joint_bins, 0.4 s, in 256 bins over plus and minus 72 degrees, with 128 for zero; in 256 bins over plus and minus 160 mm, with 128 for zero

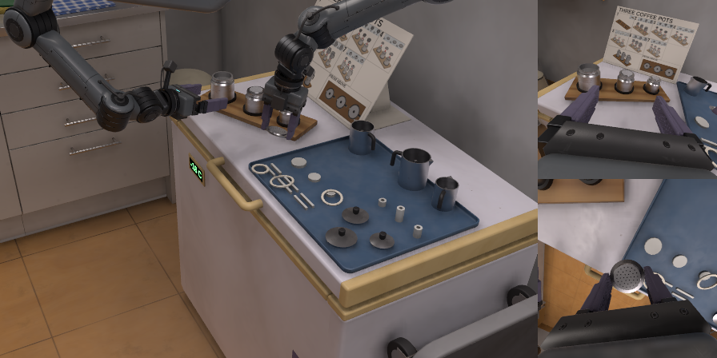R joints 58 54 -122 130 -37 -46 -29, 176 -187 109, 3 15 -99, -14 -98 -16, 57. L joints 11 31 -109 95 71 -6 -153, 263 20 119, 84 -50 -22, -51 -86 0, 94. Torso joints 613. Base. Camera -1231 -519 951, 80 20 -57, 26 -97 3

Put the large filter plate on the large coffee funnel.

141 98 145 121 84 139 177 138 128 128 128 128 128 128 128 255 128 128 128 128
